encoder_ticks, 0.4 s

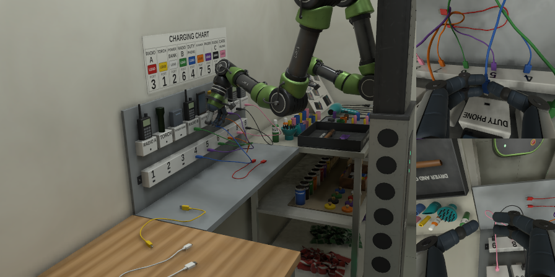R joints 18 -24 135 -34 -86 -108, 338 -358 219, 23 0 -97, 1 100 0, 21, tips 0 -19 130, 12 19 130, -12 18 130. L joints -26 14 96 -33 -106 -77, 555 41 208, 20 -21 -96, 14 97 -19, 4, tips 0 11 128, 12 -9 130, -12 -11 131. Torso joints 816. Base. Camera -281 1555 646, 48 -83 -27, -87 -49 -6
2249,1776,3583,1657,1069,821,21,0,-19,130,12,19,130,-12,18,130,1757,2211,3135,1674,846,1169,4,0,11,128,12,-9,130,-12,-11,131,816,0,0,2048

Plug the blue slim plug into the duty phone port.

2250,1775,3583,1657,1070,821,21,0,-19,130,12,19,130,-12,18,130,1830,2235,3127,1818,845,1163,0,0,6,126,12,-6,128,-12,-3,125,816,0,0,2048
